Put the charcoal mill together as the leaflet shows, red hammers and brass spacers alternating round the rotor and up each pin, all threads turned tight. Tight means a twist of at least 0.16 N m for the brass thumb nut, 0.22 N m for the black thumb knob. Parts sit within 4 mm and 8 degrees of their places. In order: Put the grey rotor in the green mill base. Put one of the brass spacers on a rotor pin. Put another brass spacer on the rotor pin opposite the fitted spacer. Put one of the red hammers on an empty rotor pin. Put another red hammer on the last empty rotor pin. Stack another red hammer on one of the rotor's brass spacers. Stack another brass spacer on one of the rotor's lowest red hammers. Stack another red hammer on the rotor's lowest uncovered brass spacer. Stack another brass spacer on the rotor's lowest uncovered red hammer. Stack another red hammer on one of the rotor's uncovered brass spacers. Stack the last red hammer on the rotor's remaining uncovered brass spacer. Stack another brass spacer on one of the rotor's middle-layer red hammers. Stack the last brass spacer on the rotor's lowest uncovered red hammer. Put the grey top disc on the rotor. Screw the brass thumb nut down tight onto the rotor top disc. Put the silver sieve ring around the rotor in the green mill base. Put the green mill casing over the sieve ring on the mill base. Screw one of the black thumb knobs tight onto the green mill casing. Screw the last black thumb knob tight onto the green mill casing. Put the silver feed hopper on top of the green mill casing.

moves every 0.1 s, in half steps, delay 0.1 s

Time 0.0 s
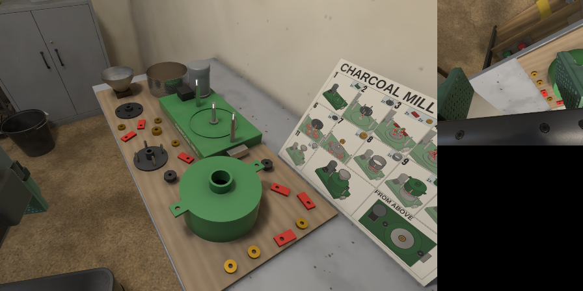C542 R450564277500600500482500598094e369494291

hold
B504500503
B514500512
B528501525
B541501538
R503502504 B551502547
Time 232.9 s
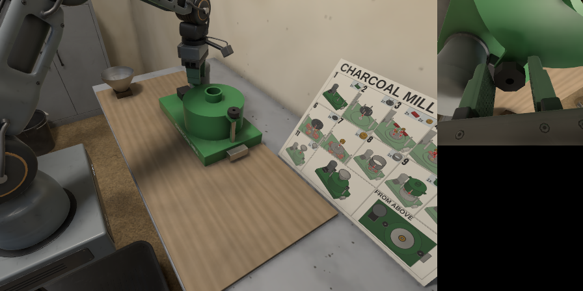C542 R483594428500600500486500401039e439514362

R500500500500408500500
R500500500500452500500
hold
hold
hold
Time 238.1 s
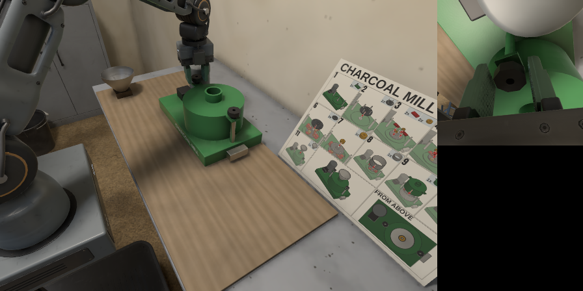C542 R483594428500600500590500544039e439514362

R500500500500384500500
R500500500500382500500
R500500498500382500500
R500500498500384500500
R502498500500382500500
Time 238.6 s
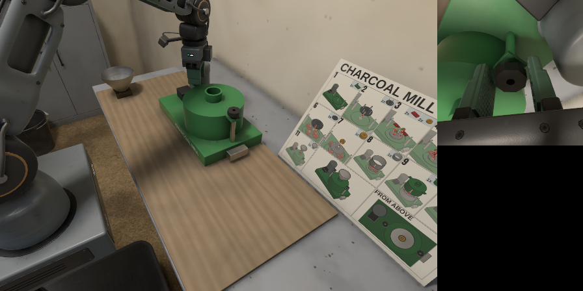C542 R483594427500600500506500600039e438514362

R502500500500382500500
R500500500500382498500
R500500500500384498500
R498498500500382500500
R500500500498382500500
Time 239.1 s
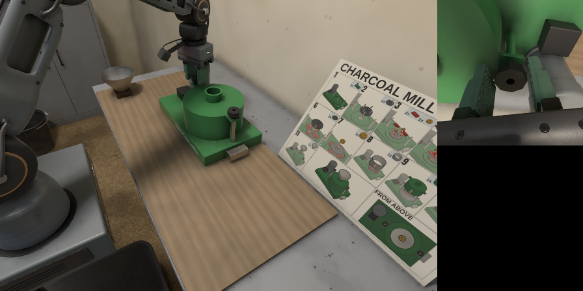C542 R483594427501600500422500563039e438514361

R500500500498384500500
R500500500500382500500
R500500500500382500500
R500500500500384500500
R500500500500384500500
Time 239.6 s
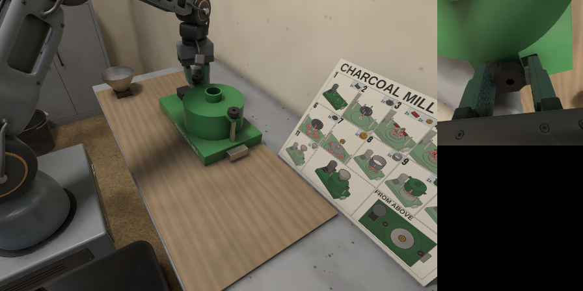C542 R483594427500600500407500463039e439514362

R500500500500382500500
R502500500500382500500
R500500500500382500500
R500500500500382500500
R500500500500390500500
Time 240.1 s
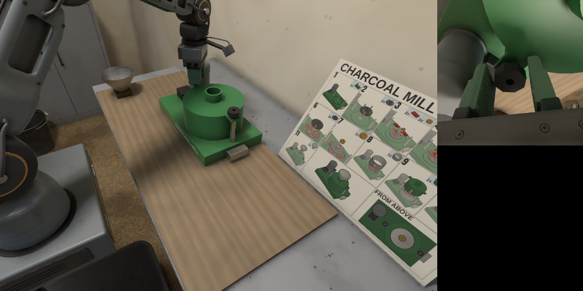C542 R483594428500600500486500401039e439514362

R500500500500430500500
hold
hold
hold
R500500500502500500460
hold
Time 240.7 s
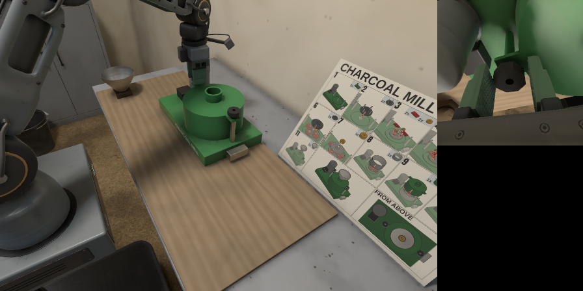C542 R483594427500600500538500408039e439514362

hold
hold
hold
hold
R500500498498526500500
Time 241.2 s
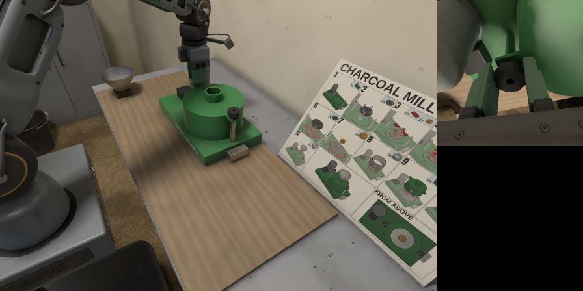C542 R483594428500600500538500408031e439514361

R500500498498570500500
R500500498500604500500
R500500498500616500500
R500500498500616500500
R500500498500618500500
